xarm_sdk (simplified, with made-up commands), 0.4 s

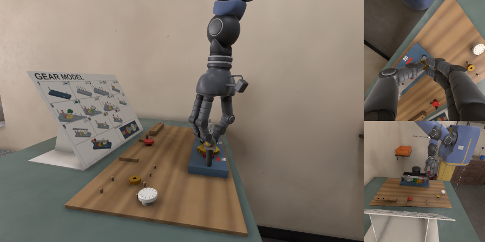R 473 -499 122, 1 -1 -100, 83 55 0, 3, tips 0 -14 173, 15 11 177, -15 13 177. Base. Camera 543 -32 272, 3 -97 -24, -100 -4 6
arm.set_servo_cartesian([472.8, -498.9, 122.0, -179.9, 0.6, 123.5])
arm.set_gripper_position(17)
arm.move_thumb(0.0, -13.5, 173.3)
arm.move_index(15.2, 11.1, 176.7)
arm.move_middle(-15.2, 13.0, 177.0)
base.move(0.0, 0.0, 0.0)

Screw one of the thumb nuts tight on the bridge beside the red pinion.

arm.set_servo_cartesian([471.8, -499.2, 117.5, -180.3, 0.4, 117.6])
arm.set_gripper_position(2)
arm.move_thumb(0.0, -2.3, 168.2)
arm.move_index(15.2, 0.4, 171.6)
arm.move_middle(-15.2, 0.3, 171.8)
base.move(-0.1, 0.0, 0.0)
